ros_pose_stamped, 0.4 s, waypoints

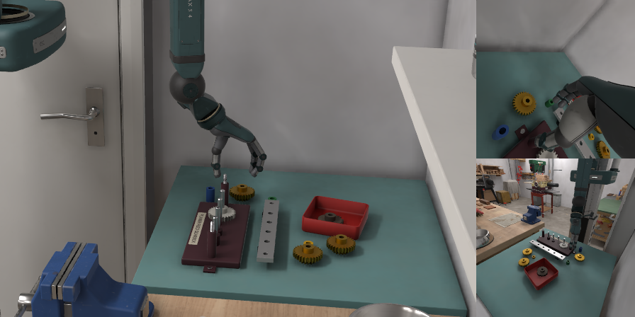R 509 177 93, 0 0 -100, 94 34 0, 66, tips 15 6 124, 21 87 125, 4 87 125. Camera 639 -1455 775, -7 93 -37, 100 9 3
pose: {position: {x: 0.5093, y: 0.1775, z: 0.0931}, orientation: {x: 0.574, y: 0.819, z: 0.000, w: 0.002}}
gripper: {position: 0.0659}
thumb: {thumb_x: 0.0153, thumb_y: 0.0062, thumb_z: 0.1245}
index: {index_x: 0.0209, index_y: 0.0870, index_z: 0.1250}
middle: {middle_x: 0.0042, middle_y: 0.0872, middle_z: 0.1250}

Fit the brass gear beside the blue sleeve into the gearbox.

pose: {position: {x: 0.5212, y: 0.2339, z: 0.0555}, orientation: {x: 0.537, y: 0.844, z: 0.000, w: 0.001}}
thumb: {thumb_x: 0.0153, thumb_y: 0.0065, thumb_z: 0.1245}
index: {index_x: 0.0209, index_y: 0.0875, index_z: 0.1250}
middle: {middle_x: 0.0043, middle_y: 0.0876, middle_z: 0.1250}
